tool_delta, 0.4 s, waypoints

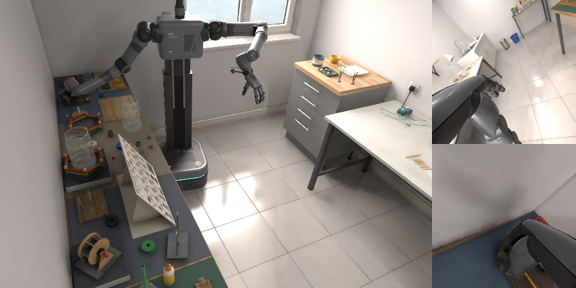R -970 1125 1857, -4 100 3, -76 -5 65, 9, tips 16 34 123, 25 61 124, 6 59 123, -13 40 64. L 257 872 1615, 1 100 1, -70 0 72, 96, tips 17 13 122, 29 -106 123, 6 -107 125, -18 -107 121. Base. Camera 1143, 3 61 80, 100 -6 0

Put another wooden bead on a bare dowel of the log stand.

R500501472500500500491t502506498i499493498m500499499r500500495 L500500500
